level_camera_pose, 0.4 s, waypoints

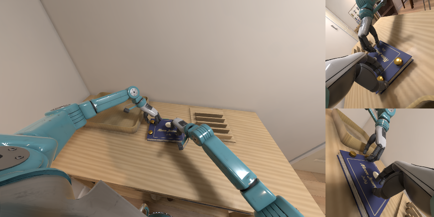R 71 515 385, -13 95 27, -42 -30 86, 20, tips 15 30 124, 21 65 126, 4 65 125. L -67 517 447, -1 100 0, -98 -1 20, 31, tips 15 -24 124, 24 -70 125, 6 -71 126. Base. Head 28 42. Camera 560, 0 67 75, 100 0 0
R518629346487595527458470586020t500500500i500500500m500500500 L483629362499600500402499520031t500500500i500500500m500500500 B500500500 E500500

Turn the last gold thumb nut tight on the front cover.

R518634346487596526459471586037t503482502 L483629369500600500401500516031i500501500m501501499 E499500
